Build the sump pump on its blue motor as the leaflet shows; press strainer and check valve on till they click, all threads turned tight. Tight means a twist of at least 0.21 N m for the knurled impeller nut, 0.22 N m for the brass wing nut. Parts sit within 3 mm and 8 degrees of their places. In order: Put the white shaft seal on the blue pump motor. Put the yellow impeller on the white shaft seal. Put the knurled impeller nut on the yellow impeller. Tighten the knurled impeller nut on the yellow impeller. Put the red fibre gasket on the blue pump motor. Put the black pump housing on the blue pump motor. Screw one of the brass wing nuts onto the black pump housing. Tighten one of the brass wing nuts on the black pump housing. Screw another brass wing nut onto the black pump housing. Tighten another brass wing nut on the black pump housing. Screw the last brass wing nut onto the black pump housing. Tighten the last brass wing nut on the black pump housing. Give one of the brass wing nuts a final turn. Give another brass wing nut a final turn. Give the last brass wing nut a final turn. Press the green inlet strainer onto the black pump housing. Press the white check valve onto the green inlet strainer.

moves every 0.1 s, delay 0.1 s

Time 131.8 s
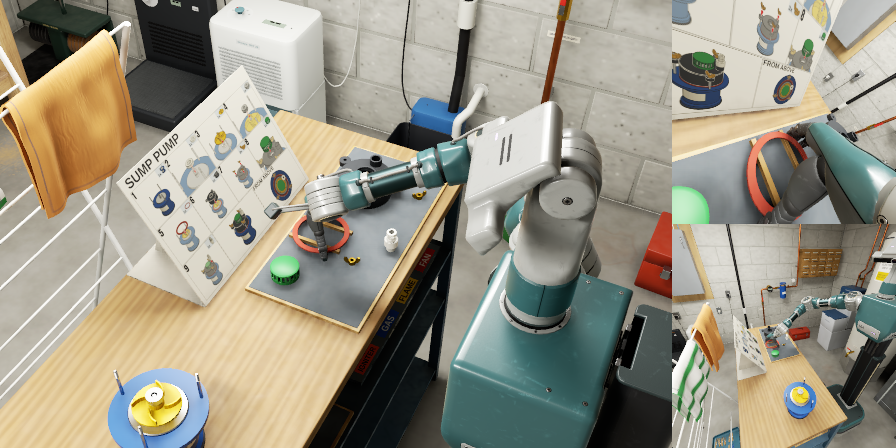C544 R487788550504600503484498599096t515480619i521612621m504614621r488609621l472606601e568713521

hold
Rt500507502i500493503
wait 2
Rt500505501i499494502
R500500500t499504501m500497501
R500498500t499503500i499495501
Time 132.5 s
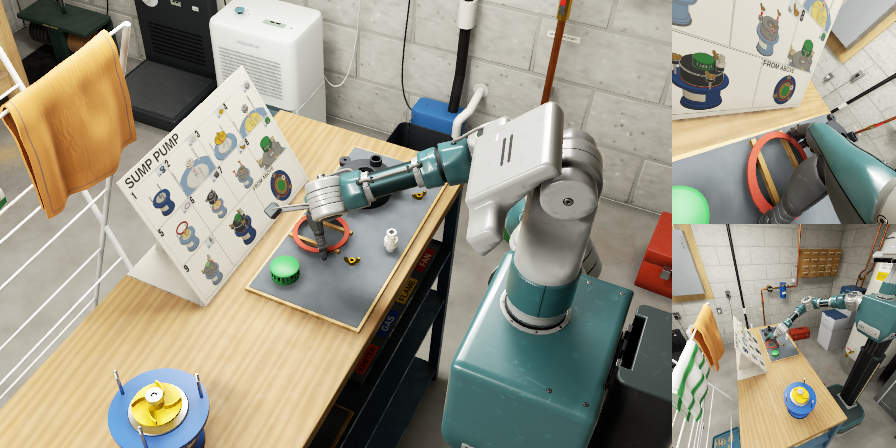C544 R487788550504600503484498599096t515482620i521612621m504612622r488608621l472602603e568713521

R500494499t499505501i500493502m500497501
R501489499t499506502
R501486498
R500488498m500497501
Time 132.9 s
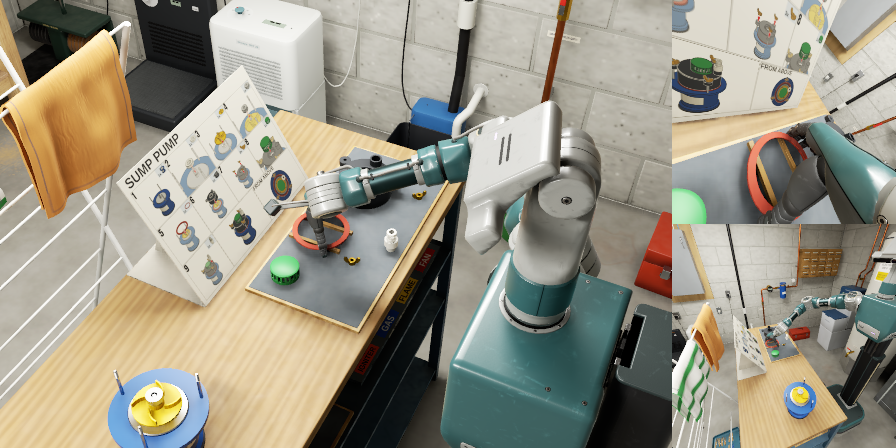C544 R487786550504600503484498599096t515482620i521612621m504612622r487608621l472602603e569712521

R500493498i499493503
R500497499
hold
Rt499504501i499494502r501497501
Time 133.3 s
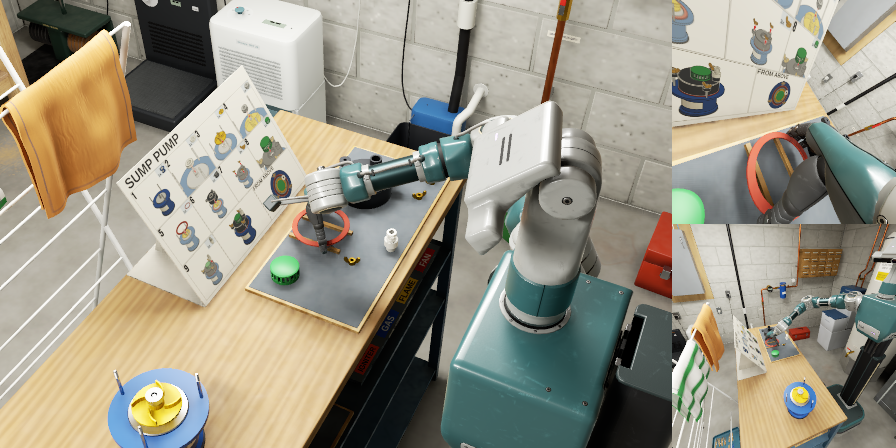C544 R487784550504600503484498599096t515482620i521612621m504612622r487608621l472602603e569711521

Rt499503500m500497500r501498501
R500496499t499501500i500495502m500498501
R500492499t498502500i500494502r500497501
R500485498t498506502m500498501
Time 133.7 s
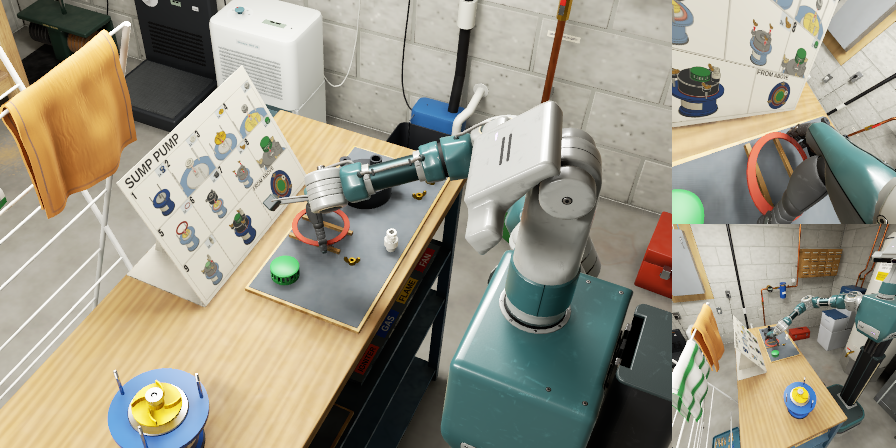C544 R487782550504600503484498599096t515481619i521611621m504612623r488608622l472602603e570711521

R501477498t499507502i499494502e503488503
R499471496
R496467491500499500500i499493502
R492470481500498500500
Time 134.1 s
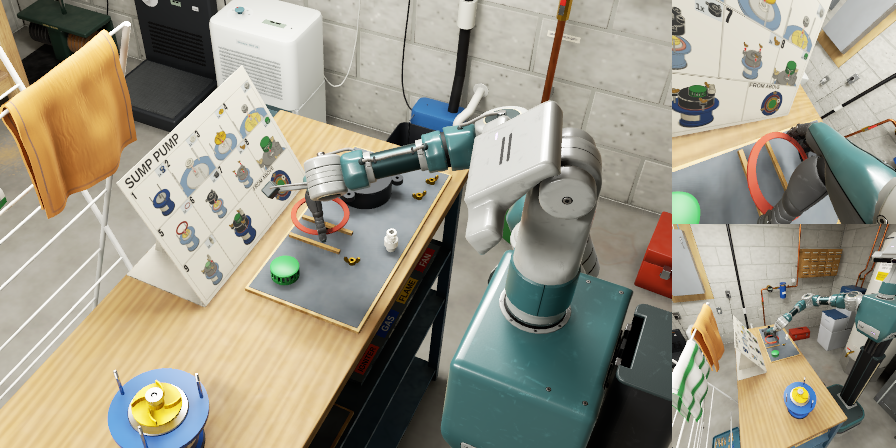C544 R487772548504600503484498599096t515482620i521612621m504612623r487608622l472602603e571706522

R487473473500497500500
R481479463500496500500
R477482456500496500500
R475485451500496500500
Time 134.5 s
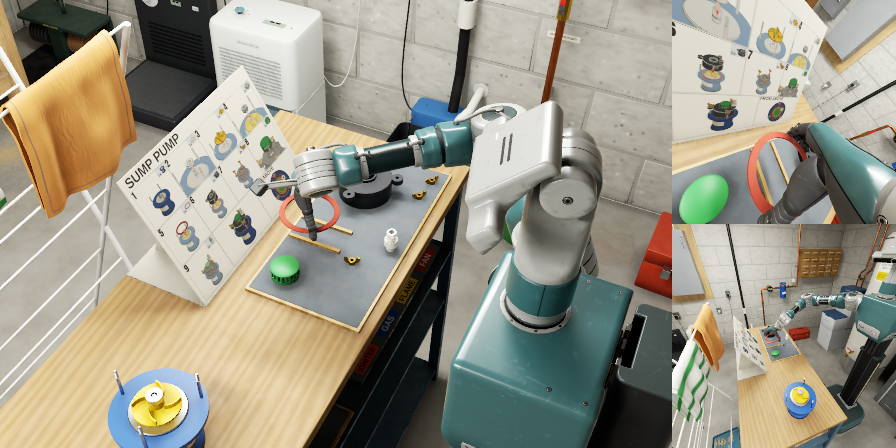C544 R480763535504600503479497598096t515482620i521612621m504612623r487608622l472602603e566706522

R475485450500495500500e470502496
R476486450500495500500e468500495
R476486451500495500500
R475486450499495500500t498505501i500492503m501497500r501496501
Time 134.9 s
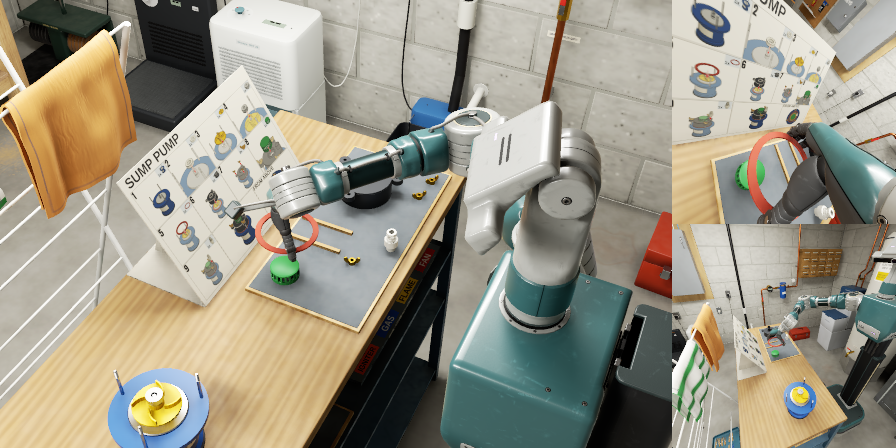C544 R470758516503600504473497596096t515482620i521612621m504612623r487608622l472602603e553707520

R475486451499495500500
R475486450500495500500
R476485451500495501500e462500485
R476485450500495501500e462497484
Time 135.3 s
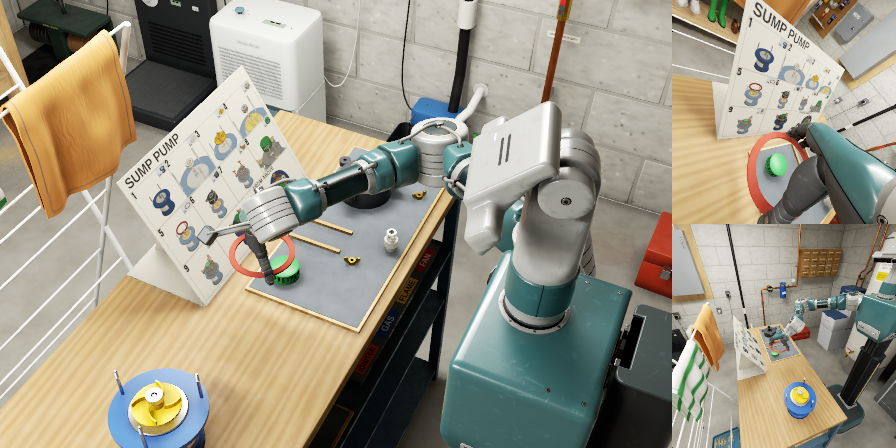C544 R462753499503600504467497594096t515482620i521611621m505612622r488608622l472602603e542708516

R476486451499495500500e462495482
R475486450499495500500e460485480
R475486451500495500500e460473479
R476486450500495501500e461465477
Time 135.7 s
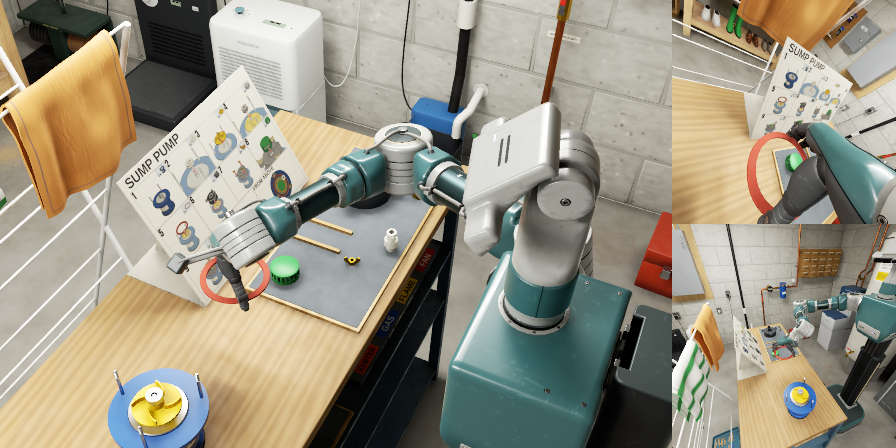C544 R452748480502600503461498592096t515482620i521611621m505612622r488608622l472602603e526706509

R476489450500495501500e462465473
R476491450500495501500e464474469
R475494450499496500500e465477466
R475497450499496500500e468486463
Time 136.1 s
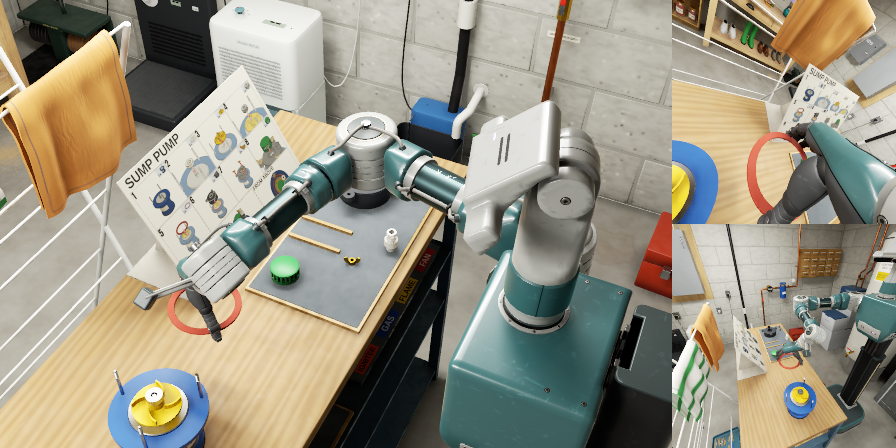C544 R442744460502600503455498589096t515482620i521611621m505612622r488608622l472602603e511693498

R475498450500495501500e470494461
R477500451500495501500e473502461
R478502453500495501500e477502462
R481508459499496500500
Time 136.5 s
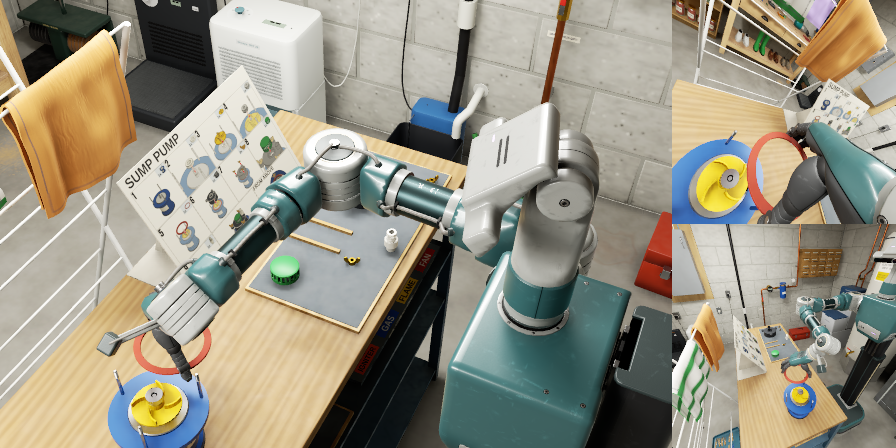C544 R432744441501600503449498586096t515482620i521611621m505612622r488608622l472602603e499689483

R485514468499497500500
R490520479500498500500
R495523489t499505501i498492503m499498500r501496501e496519488
R499522496
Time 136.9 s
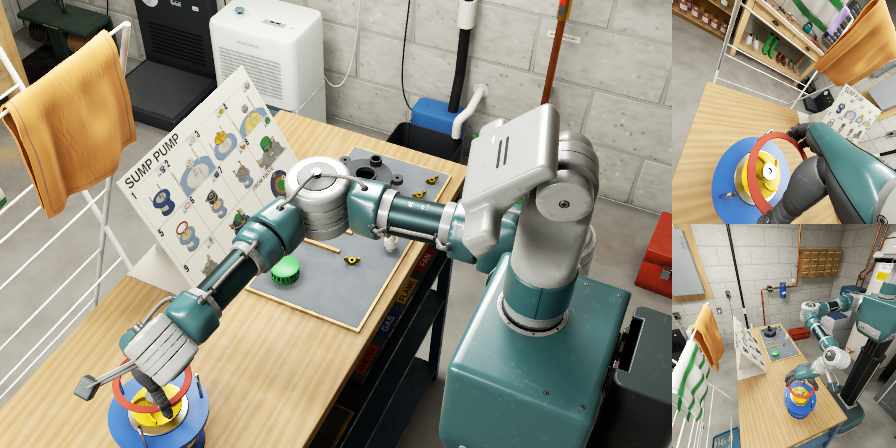C544 R426750429502600503446498584096t515482620i521611621m505612622r488608622l472602603e493692471

R501517499
R501509500500500501500
hold
hold
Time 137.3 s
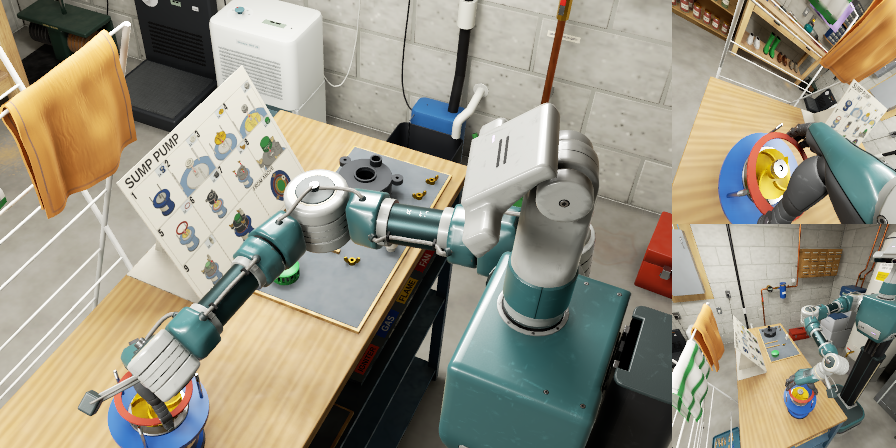C544 R426756429501600503446498584096t515482619i520611621m504612622r488607622l472602603e493698469

R501500499
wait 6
R501501500
R501502500
R501503500
R500505500
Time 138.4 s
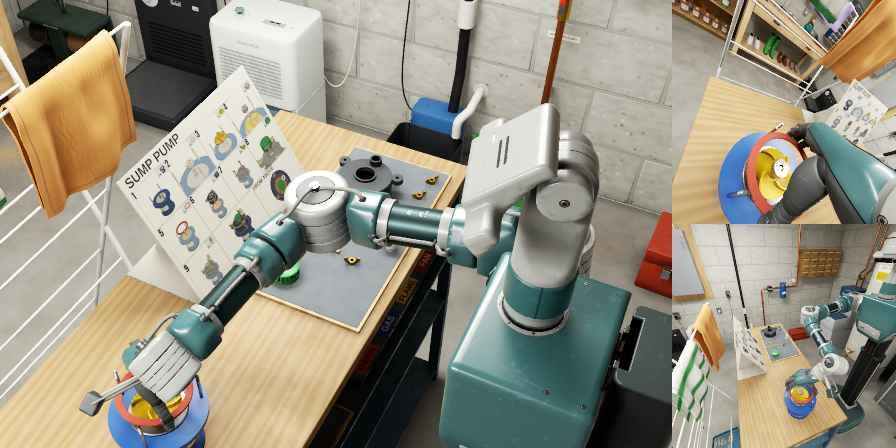C544 R426756429501600503446498584096t515482619i520611621m504612622r488607622l472602603e493698470

R500508500501500500500
R500512500e501512498
R500514499t498505502i500492503m501498501e503518499
R501515500e502518498
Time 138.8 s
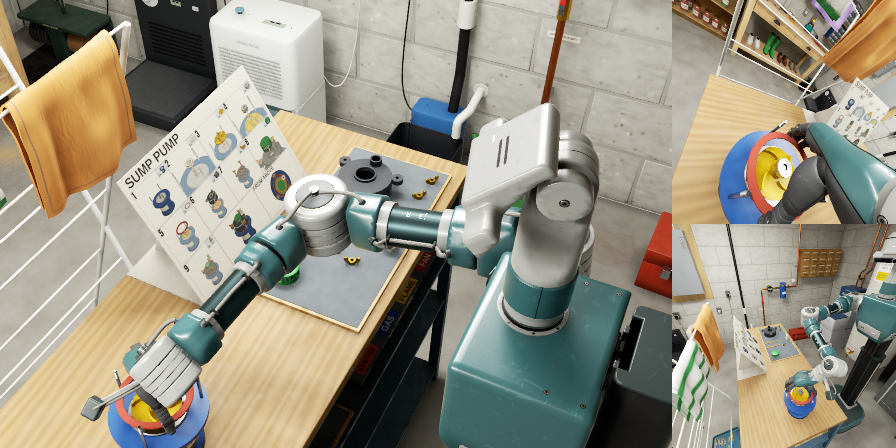C544 R426760430501600503446498584096t515482619i520611621m504612622r488607622l472602603e493702469

R501513500
R501511499
R501507499t498504500i499494502m500499500r501497501
R501504499t499502500i499496501r500498501
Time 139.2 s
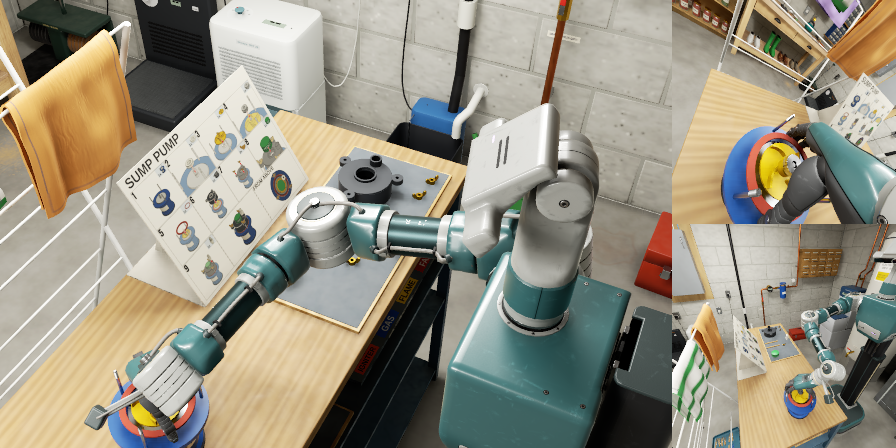C544 R426765430501600503446498584096t515482620i521611621m504612622r488607622l472602603e494706468

Rt500501500i500499500r500499500l500501500
Rt501500501i500501500m500501500r500500499
Rt500499500i500501499m500502499r500501499
Rt500498499i500502499m500502499r500502499l500502499
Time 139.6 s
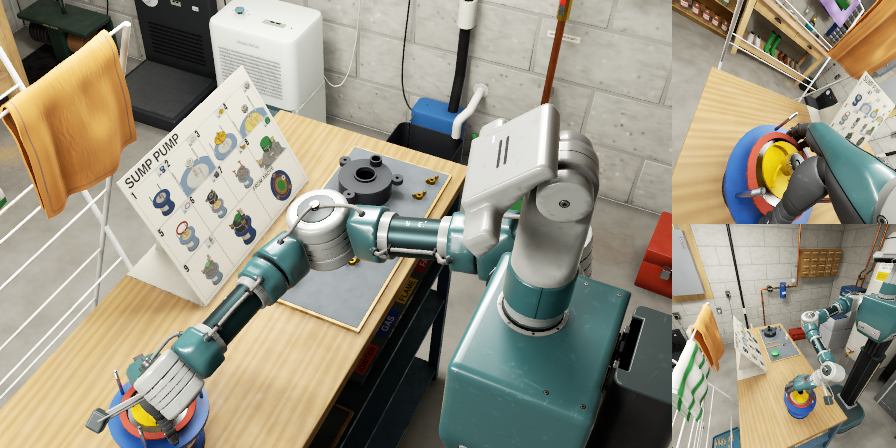C544 R426766430501600503446498584096t515480619i521612621m504612622r487608621l472603603e494706468

Rt500498498i500502498m500503498r500503499
Rt500496497i500506496m500505496r500507496l500506496
Rt499497498i500504497m500504497r500509494l501507495
Rt500498498l500510492
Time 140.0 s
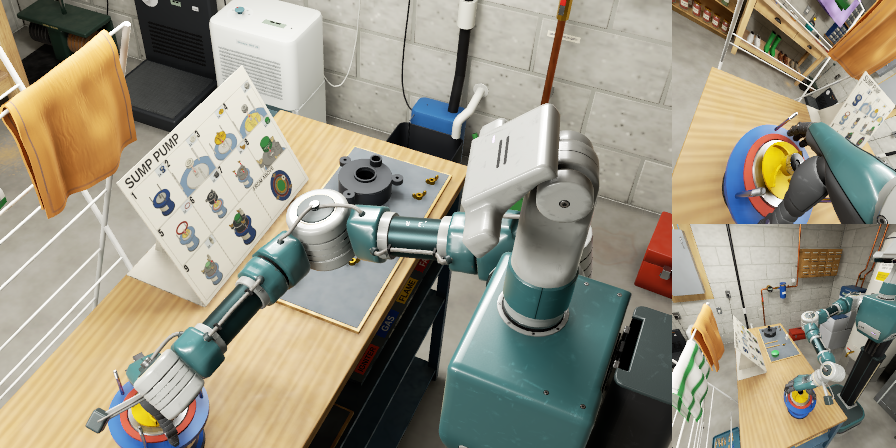C544 R426766430501600503446498584096t515478617i521616618m504616620r487612619l472606601e494706468

hold
Rt501500500
R501496499
R501491499
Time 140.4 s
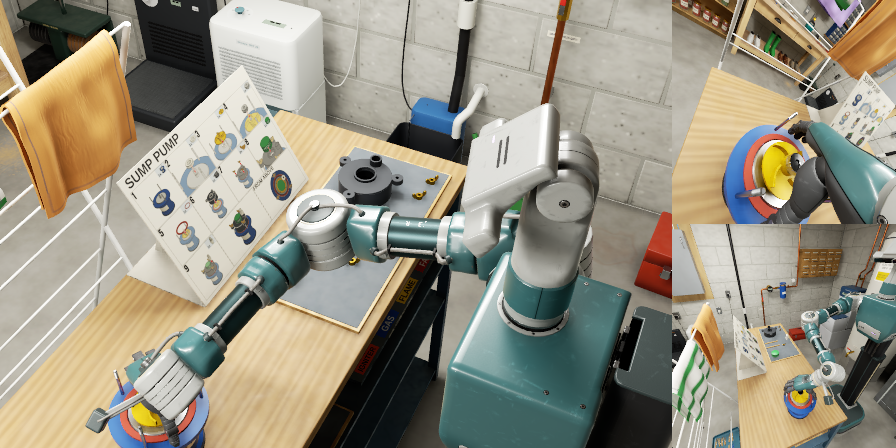C544 R426766430501600503446498584096t515476616i521618617m504618618r487619614l473613596e494706468

R501483500499500501500l499502498
R501476500
R500468499499500500500
R500464499499500500500e499481504
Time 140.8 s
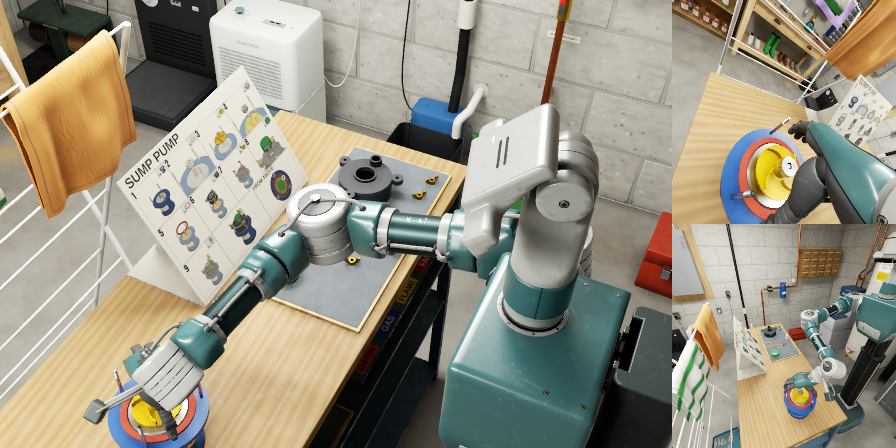C544 R426760430500600503446498584096t515476616i521618617m504618618r487619614l473613596e494704470

R501466499498500500500e499481504
R501471500
R501479499499500500500
R501486499
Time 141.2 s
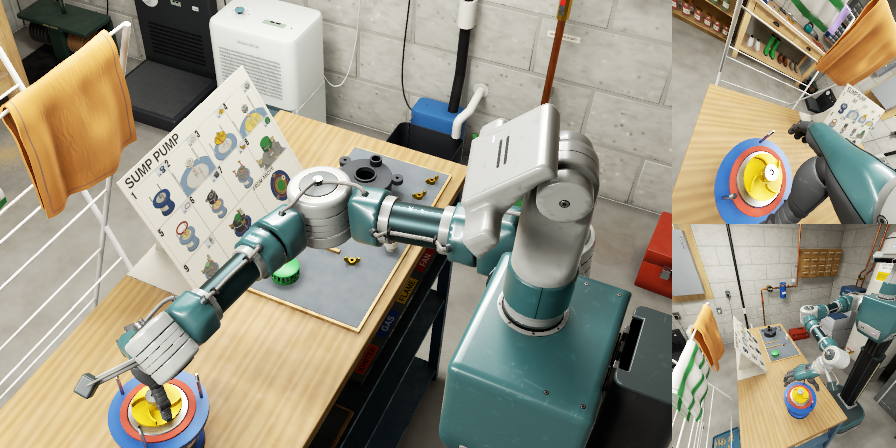C544 R426747430500600501446499584096t515476616i521618617m504618618r487619614l473613596e493697471

R501493499
hold
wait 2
Rt500501501i500498502r500498501
Rt500504503i501494504m501497502r500481503l500495503
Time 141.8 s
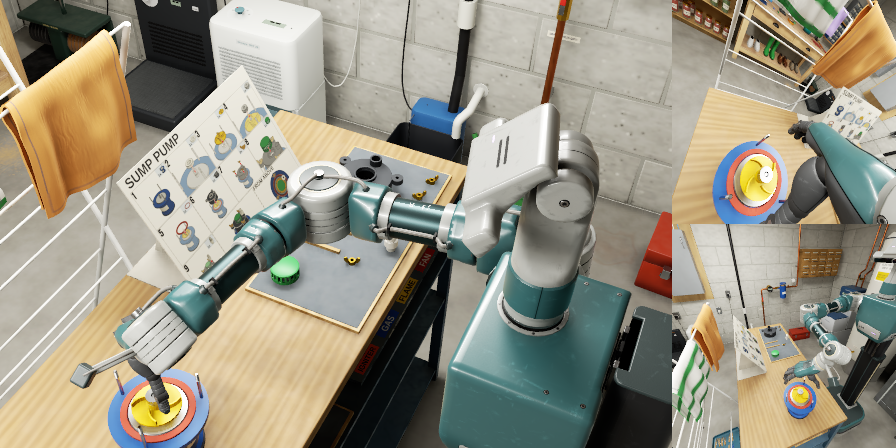C544 R426744430500600500446500584096t515476616i521618617m504618618r487618614l473613596e493695472

Rt501508505i502491506m501492505r501439492l502462510
Rt502510505i502490505m502490506r502428464l505434492
Rt500508504i501493504m501491505r502450449l506437462
Rl504469457
